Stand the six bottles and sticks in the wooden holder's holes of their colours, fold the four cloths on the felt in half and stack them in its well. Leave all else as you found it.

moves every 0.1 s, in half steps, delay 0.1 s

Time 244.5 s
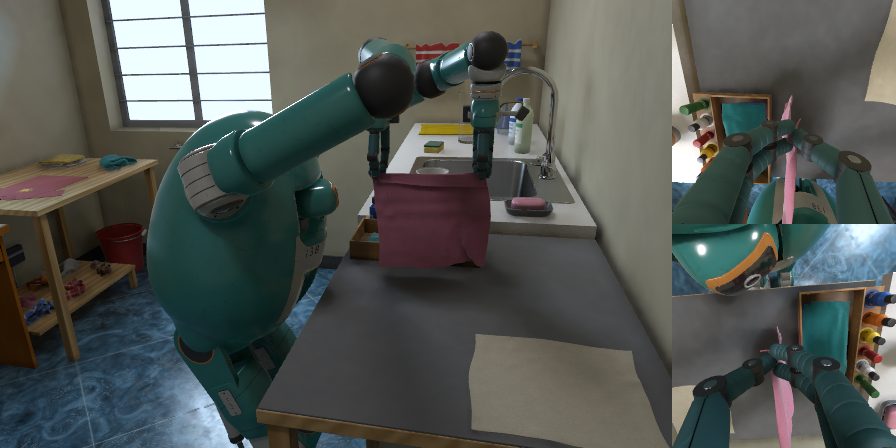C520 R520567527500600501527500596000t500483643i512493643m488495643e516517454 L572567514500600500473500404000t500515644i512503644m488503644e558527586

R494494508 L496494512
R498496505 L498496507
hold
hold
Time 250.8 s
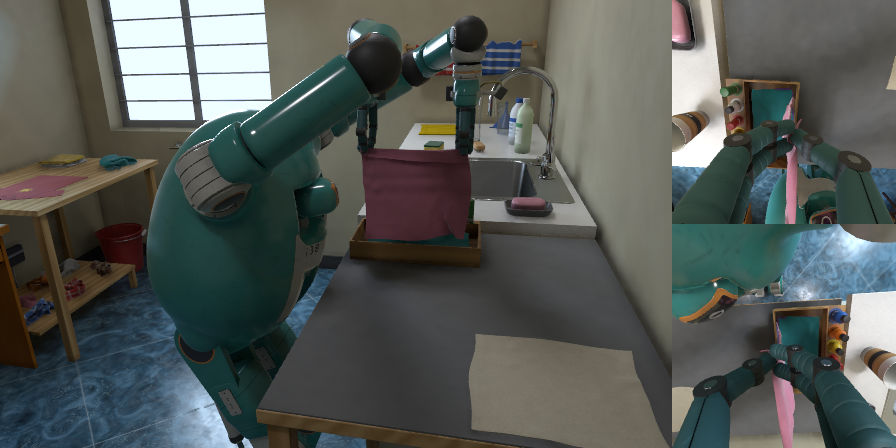C520 R516558547500600501526499597000t500483643i512493643m488495643e514510473 L568560536500600500474500403000t500515644i512503644m488503644e552522606

hold
hold
hold
hold
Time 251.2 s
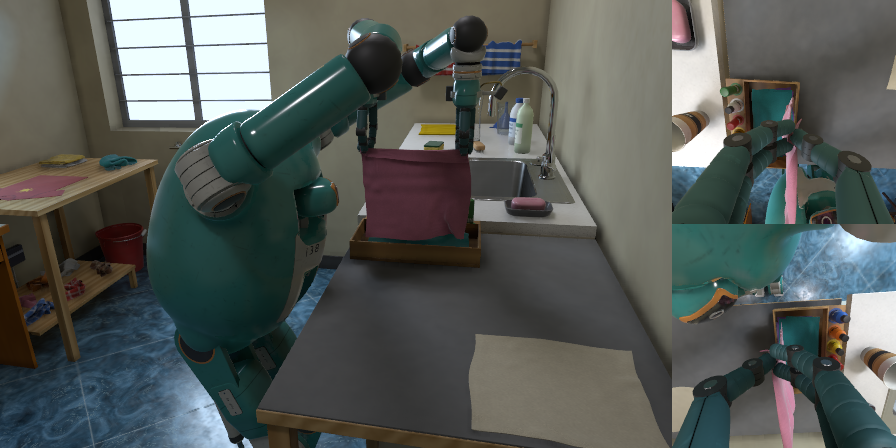C520 R516558547500600501526499597000t500483643i512493643m488495643e514510473 L568560536500600500474500403000t500515644i512503644m488503644e552522606

hold
hold
hold
hold
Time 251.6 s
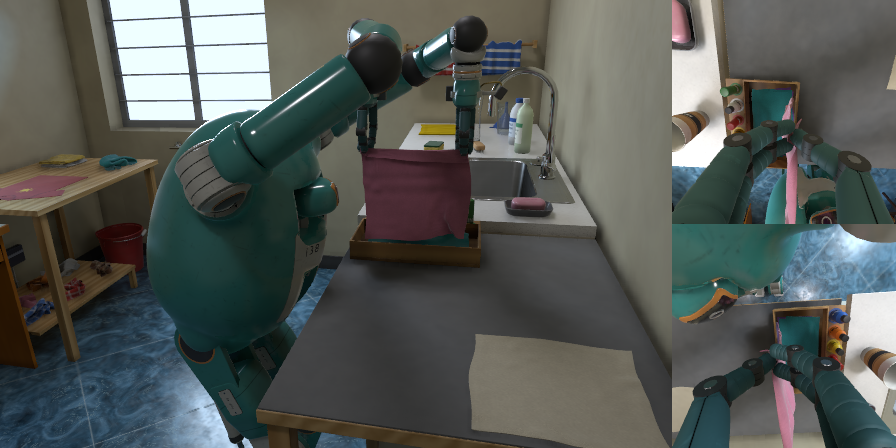C520 R516558547500600501526499597000t500483643i512493643m488495643e514510473 L568560536500600500474500403000t500515644i512503644m488503644e552522606

hold
hold
hold
hold
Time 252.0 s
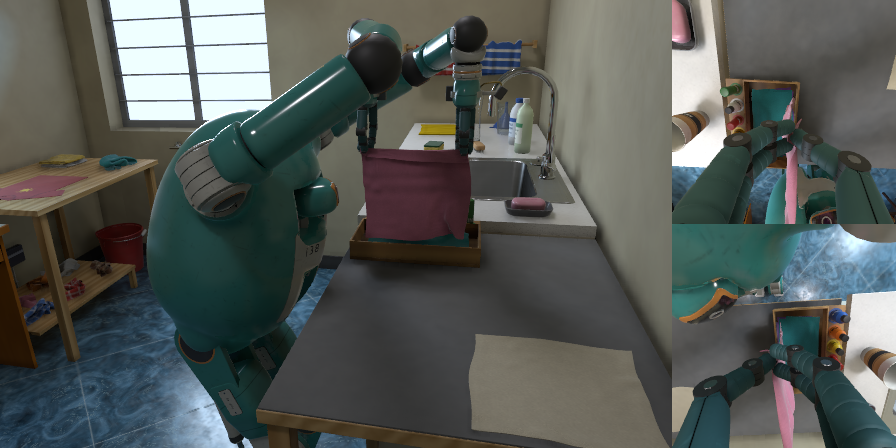C520 R516558547500600501526499597000t500483643i512493643m488495643e514510473 L568560536500600500474500403000t500515644i512503644m488503644e552522606

hold
hold
hold
R499504498 L500504500
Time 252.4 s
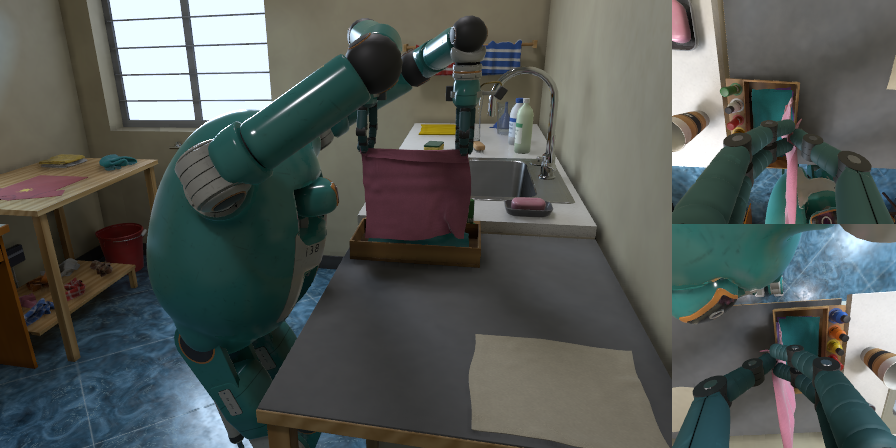C520 R516558547500600501526499597000t500483643i512493643m488495643e514510473 L568560536500600500474500403000t500515644i512503644m488503644e552522606

R499510498 L501510497
R499514498 L501514497
R499516498 L499514498
R499516498 L499516498
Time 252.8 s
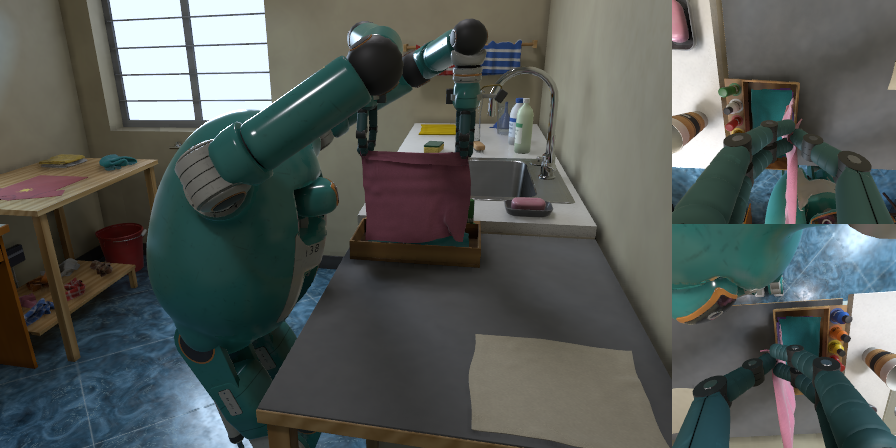C520 R516560547500600501526499597000t500483643i512493643m488495643e515511472 L568562535500600500474500403000t500515644i512503644m488503644e552523606

R500518500 L500520500
R501522502 L501522502
R501522504 L501522504
R501522508 L503522508
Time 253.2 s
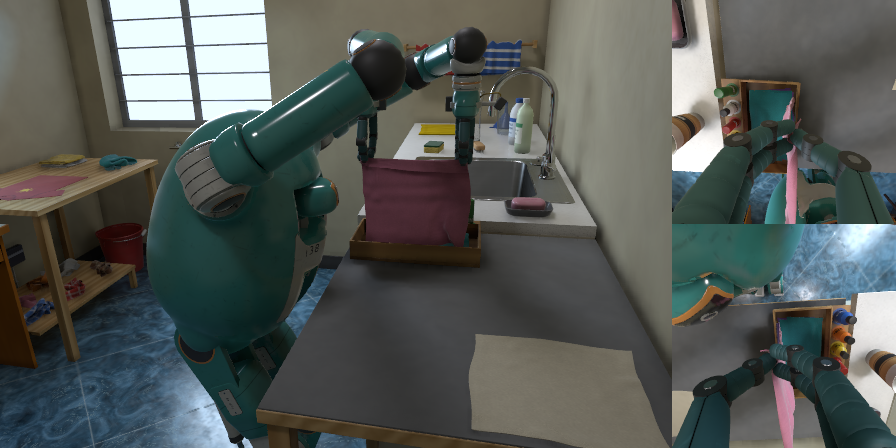C520 R516565547500600500526500597000t500483643i512493643m488495643e516513473 L568567536500600500474500403000t500515644i512503644m488503644e552525607

R502524512 L504522511
R503524516 L505522513
R505522520 L505522515
R505520520 L505522520
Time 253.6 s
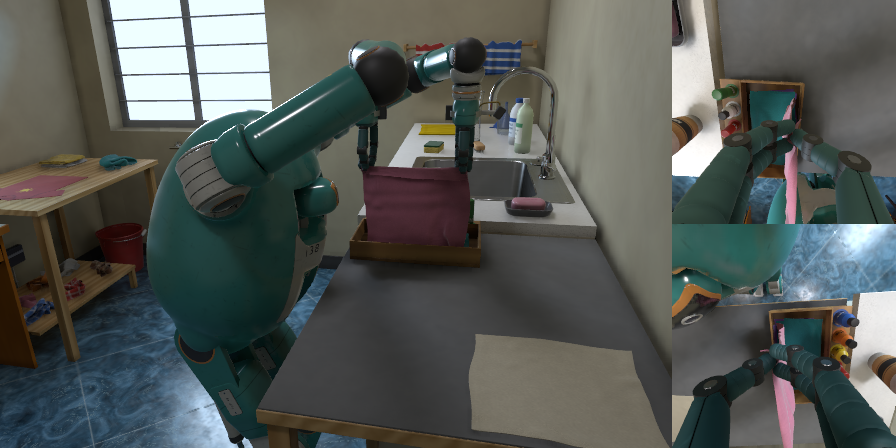C520 R516570550500600500526500597000t500483643i512493643m488495643e517516476 L569571538500600500474500403000t500515644i512503644m488503644e552527610

R505522521e500504519 L505522521
R505522521 L505520521e493506522
R506522523 L505520521e492504520
R506520523 L507518521e491504522
